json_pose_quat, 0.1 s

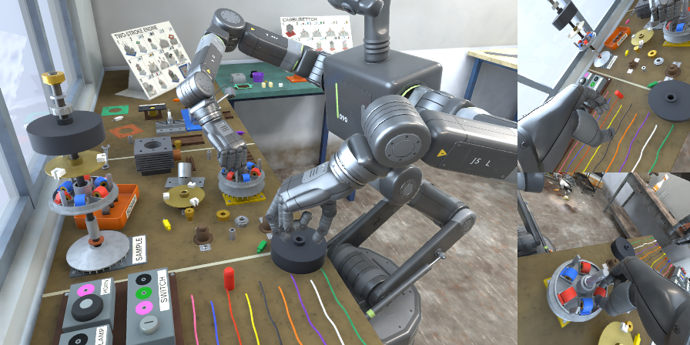R 470 -12 81, 0 0 -100, -41 91 0, 5, tips 15 32 124, 16 60 125, 7 45 63, -10 42 56, -22 42 51. L 506 368 175, 0 0 -100, -77 64 0, 34, tips 15 -22 125, 24 -71 126, 6 -71 125, -10 -41 66, -21 -39 60. Base. Camera 779 758 555, -39 -78 -50, -90 44 1
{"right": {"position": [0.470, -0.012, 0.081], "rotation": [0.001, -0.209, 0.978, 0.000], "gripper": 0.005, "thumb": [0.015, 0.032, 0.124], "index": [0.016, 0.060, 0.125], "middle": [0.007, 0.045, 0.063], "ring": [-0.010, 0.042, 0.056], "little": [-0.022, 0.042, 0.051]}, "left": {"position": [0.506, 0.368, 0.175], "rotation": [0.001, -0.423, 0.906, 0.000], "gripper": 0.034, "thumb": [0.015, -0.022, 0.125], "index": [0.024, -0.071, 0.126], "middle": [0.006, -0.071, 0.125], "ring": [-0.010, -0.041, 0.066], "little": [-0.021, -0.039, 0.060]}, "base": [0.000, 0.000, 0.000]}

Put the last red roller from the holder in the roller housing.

{"right": {"gripper": 0.006, "thumb": [0.015, 0.031, 0.124], "index": [0.016, 0.061, 0.125], "ring": [-0.011, 0.043, 0.056]}, "left": {"index": [0.024, -0.070, 0.126], "middle": [0.006, -0.070, 0.125]}}
